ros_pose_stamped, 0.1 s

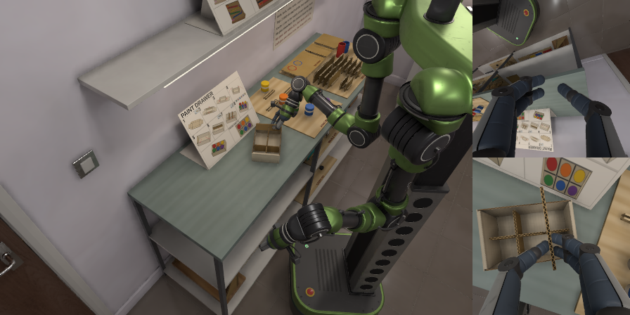R 382 -377 974, 41 -15 -90, -12 -99 11, 0, tips 0 -9 145, 12 7 147, -12 8 146. L 395 301 1076, 15 -35 -92, 86 50 -5, 20, tips 0 19 145, 12 -18 147, -12 -18 147. Base. Camera 458 840 2062, 6 -67 -74, -100 -7 -2
right_pose: {position: {x: 0.3821, y: -0.3773, z: 0.9739}, orientation: {x: 0.973, y: -0.045, z: 0.214, w: 0.066}}
right_gripper: {position: 0.0000}
right_thumb: {thumb_x: 0.0000, thumb_y: -0.0095, thumb_z: 0.1446}
right_index: {index_x: 0.0115, index_y: 0.0067, index_z: 0.1467}
right_middle: {middle_x: -0.0115, middle_y: 0.0078, middle_z: 0.1461}
left_pose: {position: {x: 0.3952, y: 0.3011, z: 1.0757}, orientation: {x: 0.486, y: 0.852, z: -0.118, w: 0.153}}
left_gripper: {position: 0.0196}
left_thumb: {thumb_x: 0.0000, thumb_y: 0.0187, thumb_z: 0.1454}
left_index: {index_x: 0.0115, index_y: -0.0184, index_z: 0.1468}
left_middle: {middle_x: -0.0115, middle_y: -0.0177, middle_z: 0.1466}
base: {forward: 0.0000, left: 0.0000, turn_left: 0.000}

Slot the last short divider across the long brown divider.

right_pose: {position: {x: 0.3841, y: -0.3681, z: 0.9602}, orientation: {x: 0.975, y: -0.020, z: 0.214, w: 0.058}}
right_thumb: {thumb_x: 0.0000, thumb_y: 0.0040, thumb_z: 0.1382}
right_index: {index_x: 0.0115, index_y: -0.0062, index_z: 0.1407}
right_middle: {middle_x: -0.0115, middle_y: -0.0027, middle_z: 0.1414}
left_pose: {position: {x: 0.3953, y: 0.3008, z: 1.0758}, orientation: {x: 0.486, y: 0.852, z: -0.119, w: 0.154}}
left_gripper: {position: 0.0202}
left_thumb: {thumb_x: 0.0000, thumb_y: 0.0193, thumb_z: 0.1456}
left_index: {index_x: 0.0115, index_y: -0.0188, index_z: 0.1474}
left_middle: {middle_x: -0.0115, middle_y: -0.0181, middle_z: 0.1465}
